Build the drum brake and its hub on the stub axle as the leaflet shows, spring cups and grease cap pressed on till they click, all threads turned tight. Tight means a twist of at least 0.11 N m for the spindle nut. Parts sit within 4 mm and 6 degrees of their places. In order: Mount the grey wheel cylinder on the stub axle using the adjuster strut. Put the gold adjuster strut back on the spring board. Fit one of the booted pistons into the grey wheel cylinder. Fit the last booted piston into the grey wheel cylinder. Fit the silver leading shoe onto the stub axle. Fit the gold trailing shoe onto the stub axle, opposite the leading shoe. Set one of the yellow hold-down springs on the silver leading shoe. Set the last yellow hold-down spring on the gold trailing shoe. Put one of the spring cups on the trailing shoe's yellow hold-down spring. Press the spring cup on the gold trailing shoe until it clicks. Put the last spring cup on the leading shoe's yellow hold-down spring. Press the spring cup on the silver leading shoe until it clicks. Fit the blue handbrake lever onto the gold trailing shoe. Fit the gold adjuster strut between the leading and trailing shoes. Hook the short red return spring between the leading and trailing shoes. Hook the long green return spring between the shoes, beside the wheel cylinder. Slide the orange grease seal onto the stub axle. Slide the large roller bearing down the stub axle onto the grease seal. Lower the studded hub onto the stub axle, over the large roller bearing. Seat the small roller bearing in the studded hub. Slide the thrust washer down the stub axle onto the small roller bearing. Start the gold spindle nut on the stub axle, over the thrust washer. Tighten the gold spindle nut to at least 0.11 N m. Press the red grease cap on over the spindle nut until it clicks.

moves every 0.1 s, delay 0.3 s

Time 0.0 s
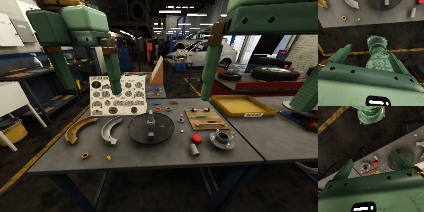C530 R533518284499600500403499524110e593490254 L464523305500600499597500475110e401499290 E514531

hold
R500503502500503500500 L498504500500498500500
R501509505500509500500 L496512502500495500500
R502519511500518500500 L491523506500489500500
R504529518500527500500 L487535509500483500500
R505536522501533500500 L484544511500480500500
R505539523501537500460 L482548511500478500500
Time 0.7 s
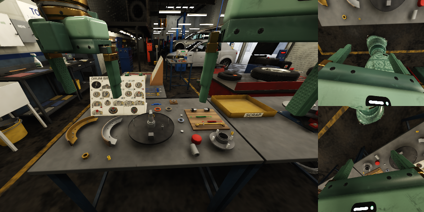C530 R534521286499600500406499534110e594491255 L463527306499600500598500481110e400501291 E514531

R505539523500538500460 L482548511500477500500
R505540523500538500460 L482549511500477500500
R505540524501538500480 L483547510501478500500
R505540524501538500500 L483545510501479500500
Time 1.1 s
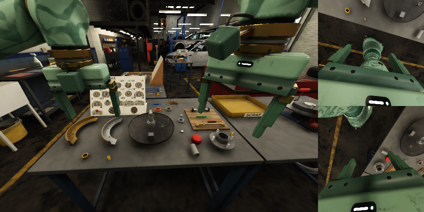C530 R536537296499600500435500576080e597500262 L456546310500600499599500513110e391514292 E514531

R504539523501538500500 L486536508500483500500
R504539523501538500500 L490525505500489500500
R505539523501537500500 L495513503501494500500
R505540524501537500500
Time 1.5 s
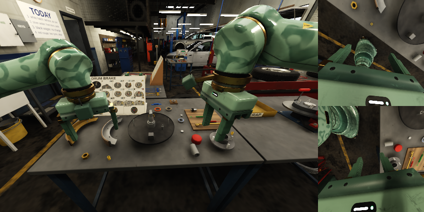C530 R538555307500600500488500599050e598511269 L448567315500600499590500544110e383528290 E514531

R505540524501538500500e498533512
R505539524501538500500
R505539524501538500500
R505540524501538500500 L500500499
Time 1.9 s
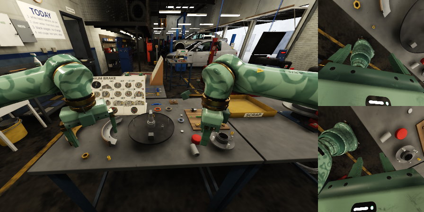C530 R540573318500600500545500590050e598523275 L446572316500600500586500551110e381532289 E514531

R505538523501537500500
R504536522501535500500
R503529518501528500500
R502519513501519500500
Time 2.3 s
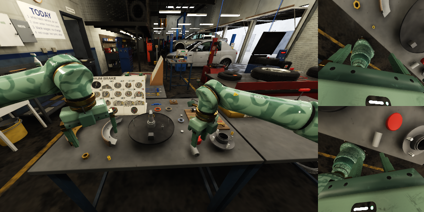C530 R542591328500600500586500550050e595537280 L446572316500600500586500551110e381532289 E514531

R502510507501511500500
hold
hold
hold
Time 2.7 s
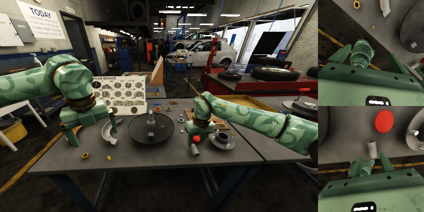C530 R544603335500600499599500515050e591546282 L446572316500600500586500551110e381532289 E514531

hold
hold
hold
R500498500
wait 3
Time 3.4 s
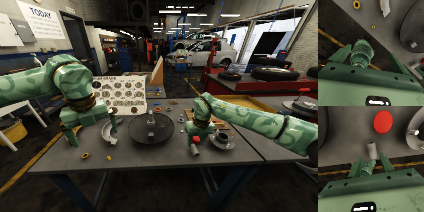C530 R544603336500600500599500513050e591547282 L446572316500600500586500551110e381532289 E514531

R500500499
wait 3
R502511501500502500500
R504523503
R503526502500501500500
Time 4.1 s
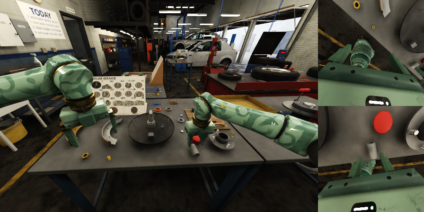C530 R544603336500600500599500513050e591547282 L446572316500600500586500551110e381532289 E514531

R501523500
R500517499
R500512499
R500506500
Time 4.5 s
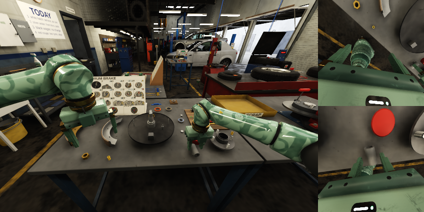C530 R545612337500600500599500511050e591552282 L446572316500600500586500551110e381532289 E514531

hold
hold
R500499499500500500471
hold
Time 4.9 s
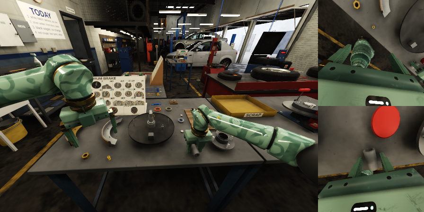C530 R545617337500600500599500511050e590555282 L446572316500600500586500551110e381532289 E514531

hold
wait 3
R500492500 L493499504500495500500
R500482500 L484499510500490500500
R500467500 L472500518500483500500
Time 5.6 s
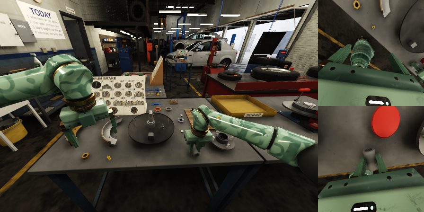C530 R545617337500600500599500511029e590555282 L446572316500600500586500551110e381532289 E514531

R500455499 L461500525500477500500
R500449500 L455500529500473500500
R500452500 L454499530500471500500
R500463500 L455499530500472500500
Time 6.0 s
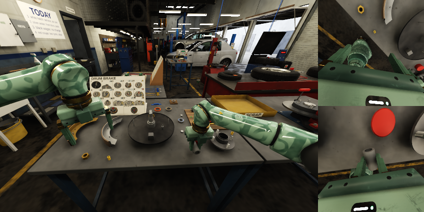C530 R545610337500600500599500511029e591551282 L440572321500600500577500563110e378533285 E514531

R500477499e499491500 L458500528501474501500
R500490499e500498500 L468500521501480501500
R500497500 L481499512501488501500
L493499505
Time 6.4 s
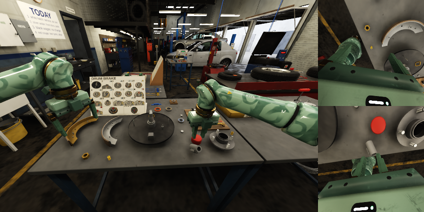C530 R545590337500600500599500511022e591539282 L420572334501600499545500589110e374536281 E514531

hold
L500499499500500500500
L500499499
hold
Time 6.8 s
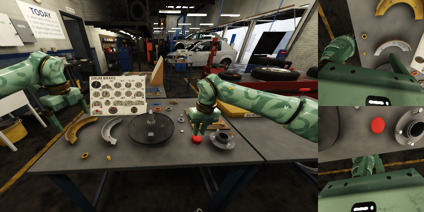C530 R545587337500600500599500511021e591537282 L411572340500600500526500597110e374536280 E514531

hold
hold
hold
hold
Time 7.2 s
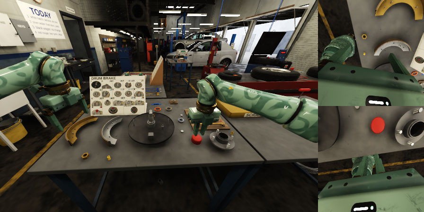C530 R545587337500600500599500511021e591537282 L410572340500600500526500597110e374536280 E514531

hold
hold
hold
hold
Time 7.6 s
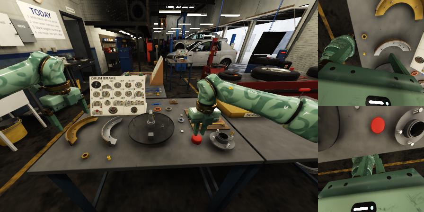C530 R545587337500600500599500511021e591537282 L411572340500600500526500597110e374536280 E514531

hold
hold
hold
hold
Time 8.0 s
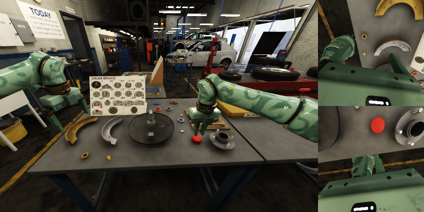C530 R545587337500600500599500511021e591537282 L411572340500600500526500597110e374536280 E514531

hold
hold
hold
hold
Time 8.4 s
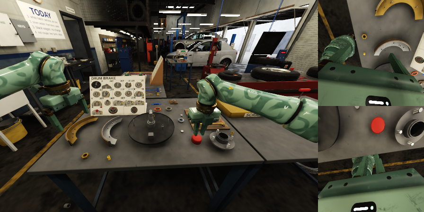C530 R545587337500600500599500511021e591537282 L411572340500600500526500597110e374536280 E514531

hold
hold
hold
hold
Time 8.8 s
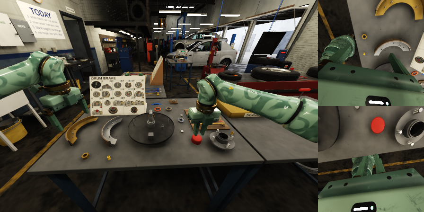C530 R545587337500600500599500511021e591537282 L411572340500600500526500597110e374536280 E514531

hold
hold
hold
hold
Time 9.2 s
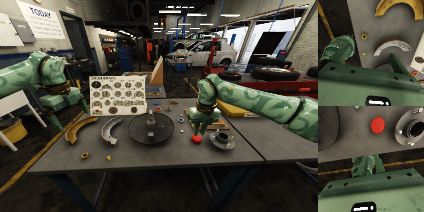C530 R545587337500600500599500511021e591537282 L411572340500600500526500597110e374536280 E514531

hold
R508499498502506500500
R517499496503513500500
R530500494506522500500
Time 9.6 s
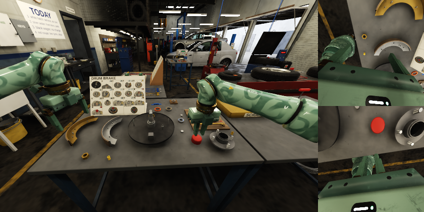C530 R545587337500600500599500511021e591537282 L411572340500600500526500597110e374536280 E514531

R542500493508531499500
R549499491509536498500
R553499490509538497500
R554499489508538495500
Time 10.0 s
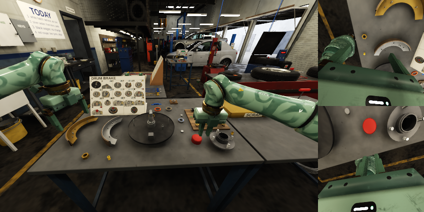C530 R553587335501600505600500491021e599539278 L411572340500600500526500597110e374536280 E514531

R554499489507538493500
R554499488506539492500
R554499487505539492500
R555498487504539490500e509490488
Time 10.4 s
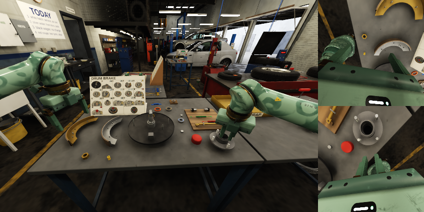C530 R575587331511598515579500439021e613541267 L411572340500600500526500597110e374536280 E514531

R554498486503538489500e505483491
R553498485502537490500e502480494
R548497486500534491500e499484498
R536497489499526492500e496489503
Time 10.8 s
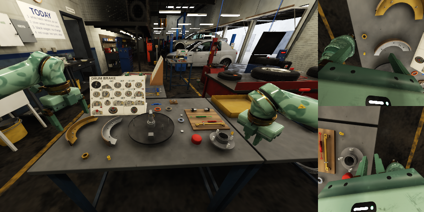C530 R599587326531594510531500405021e620539259 L411572340500600500526500597110e374536280 E514531

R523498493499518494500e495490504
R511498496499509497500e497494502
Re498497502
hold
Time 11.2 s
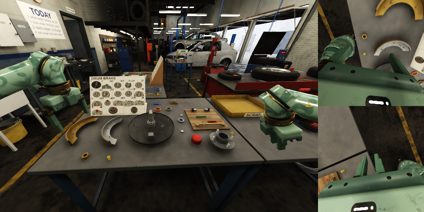C530 R619586320544589492482500402021e620532257 L411572340500600500526500597110e374536280 E514531

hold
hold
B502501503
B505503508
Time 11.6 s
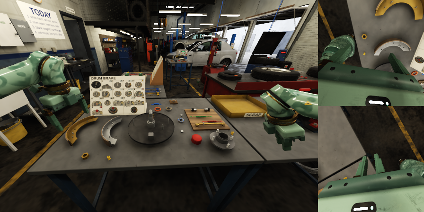C530 R622586319546588488474500403021e619530258 L411572340500600500526500597110e374536280 E514531

B509505513
B513507518
B516508523
B519510527
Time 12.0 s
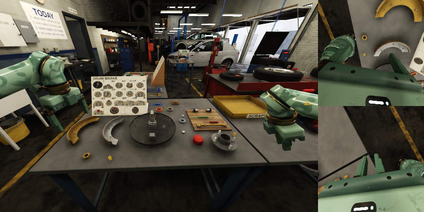C530 R622586319546588488475500403021e619530257 L410572340500600500526500597110e374536281 E514531

B521512530
B522512532
B523513534
B523513534
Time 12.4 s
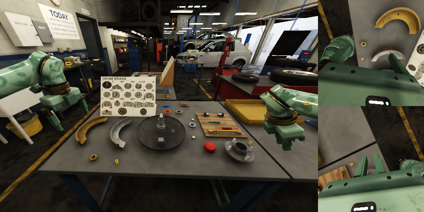C530 R622586319546588488475500403021e620530256 L410572340500600500526500597110e375536280 E514531

B523513534
B521512532
B520511530
B518509526
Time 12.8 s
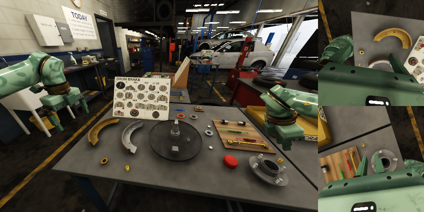C530 R622586319546588488475500403021e620530255 L411572340500600500526500597110e375536280 E514531

B515508522
B512507517
B509505511
B505502506
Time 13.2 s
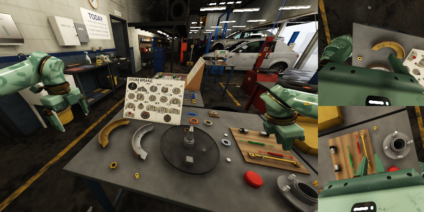C530 R622586319546588488475500403021e620530256 L411572340500600500526500597110e375536280 E514531

hold
hold
hold
hold
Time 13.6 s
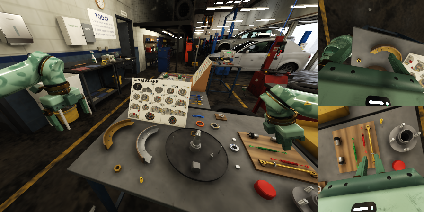C530 R622586319546588488475500403021e619530258 L411572340500600500526500597110e374536280 E514531

hold
hold
R500507499
R500516500500500500507
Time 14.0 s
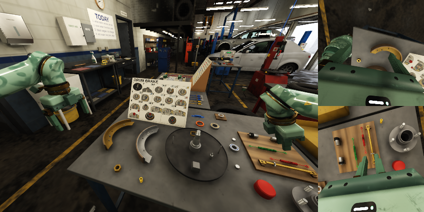C530 R622586319546588488475500403021e619530258 L411572340500600500526500597110e374536280 E514531

R500528500
R499534500
R499529499501499500500
R499520499
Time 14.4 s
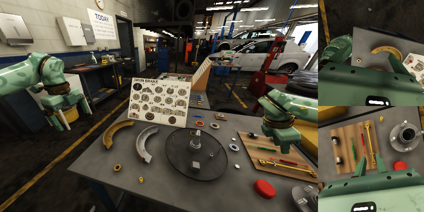C530 R622591319546588488475500403028e619532258 L411572340500600500526500597110e374536280 E514531

R500510499
hold
hold
hold
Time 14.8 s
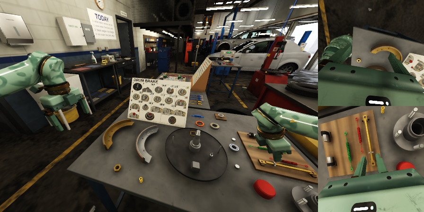C530 R622603319546588488475500403028e620540259 L411572340500600500526500597110e374536280 E514531

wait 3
R502512499500502501500
R505523499500504501500
R504525499
R501520499500501500500
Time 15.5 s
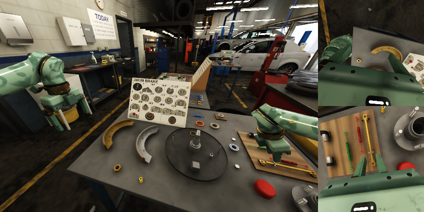C530 R622603319546588489475500403028e620540259 L411572340500600500526500597110e374536280 E514531

R500514499
R500510499
R500506500
hold
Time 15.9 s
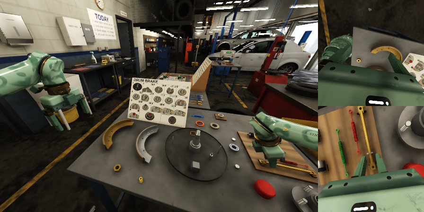C530 R623613319545588486471500404028e619546260 L411572340500600500526500597110e374536280 E514531

hold
R500499499500500500472
hold
hold
